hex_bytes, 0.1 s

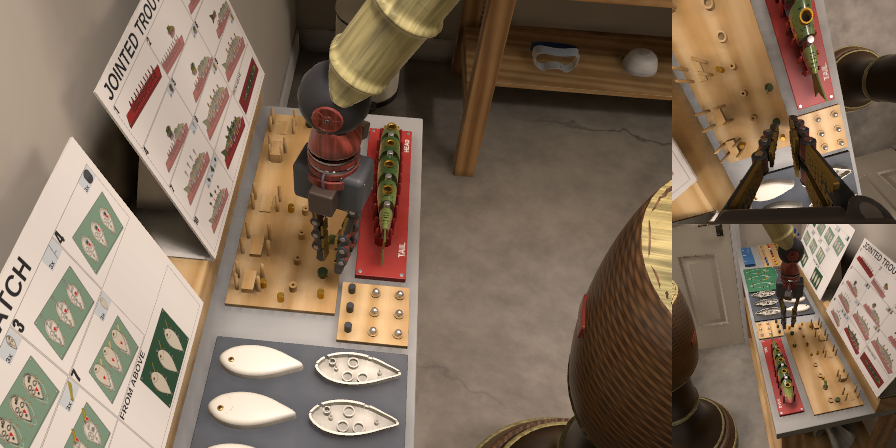R 14 778 622, 1 100 1, 93 -1 -36, 17. Base. Camera 852, 2 76 65, 100 -2 0

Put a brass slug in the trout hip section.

7AE7E9848800800800DEE800800800
